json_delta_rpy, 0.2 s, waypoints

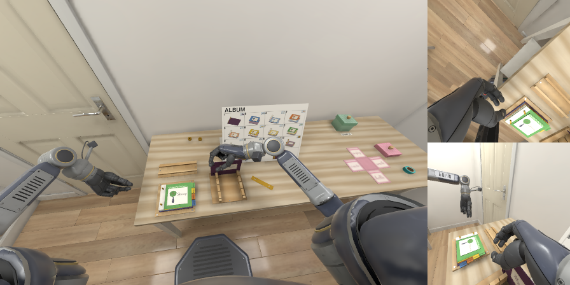R 400 -53 163, -25 58 -77, 71 65 26, 17, tips 15 32 124, 24 64 125, 6 64 125, -10 40 66, -21 39 59. L 393 314 99, -16 -86 -48, -2 -49 87, 12, tips 15 -33 124, 23 -61 125, 6 -60 125, -10 -40 66, -21 -39 60. Base. Camera 109 -9 675, 63 -8 -77, -13 -99 0

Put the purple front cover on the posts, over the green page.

{"right": {"position": {"x": 8.2, "y": -43.2, "z": -1.3}, "rotation": {"roll": 4.1, "pitch": 4.8, "yaw": -6.2}, "grip": 0.06, "thumb": {"thumb_x": 0.5, "thumb_y": 4.8, "thumb_z": -1.7}, "index": {"index_x": -0.5, "index_y": -2.6, "index_z": -1.0}, "middle": {"middle_x": 0.5, "middle_y": -2.6, "middle_z": -1.1}, "ring": {"ring_x": -0.4, "ring_y": 0.0, "ring_z": -1.9}, "little": {"little_x": 0.1, "little_y": -0.1, "little_z": -1.0}}, "left": {"position": {"x": 0.1, "y": 0.0, "z": -0.3}, "rotation": {"roll": 0.1, "pitch": 0.0, "yaw": 0.0}, "thumb": {"thumb_x": 0.3, "thumb_y": -0.8, "thumb_z": 0.0}, "index": {"index_x": 0.0, "index_y": -0.1, "index_z": 0.0}, "middle": {"middle_x": 0.0, "middle_y": -0.1, "middle_z": 0.0}, "ring": {"ring_x": -0.1, "ring_y": -0.1, "ring_z": -0.5}, "little": {"little_x": 0.6, "little_y": 0.0, "little_z": -0.6}}}
